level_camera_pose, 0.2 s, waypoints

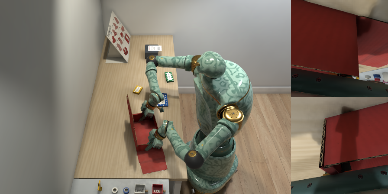R -51 1366 1159, -50 86 -10, 21 0 -98, 9. L -11 1365 923, -57 81 -12, 21 0 -98, 4. Base. Camera 1389, -1 71 71, 100 2 0
R487842540450586490521500402009 L497841481443581488521500402004 B500500500

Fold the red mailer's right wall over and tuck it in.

R487845540448585489522500402008 L497839481443581488521500402030
